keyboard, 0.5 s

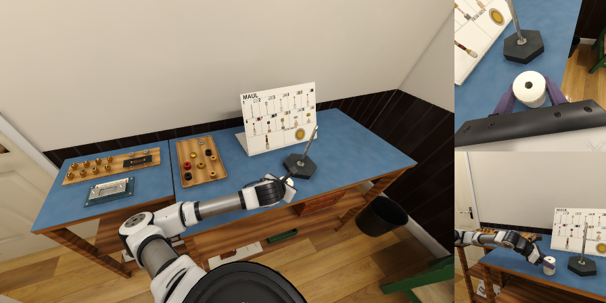R 231 576 409, 53 62 59, 75 -1 -67, 56. Base. Head 13 44. Camera 632, 0 69 72, 100 0 0

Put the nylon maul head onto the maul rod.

> r21 x10
